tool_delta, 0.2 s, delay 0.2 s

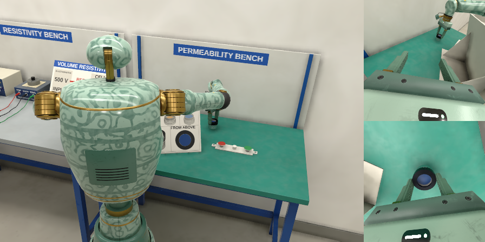R 213 920 1702, 1 100 0, 64 0 77, 57. L -264 783 1698, 90 32 29, 30 0 -95, 80. Base. Camera 976, 2 48 88, 100 -3 0

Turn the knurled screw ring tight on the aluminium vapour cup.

R502500508500500500489 L500500500 B500500500
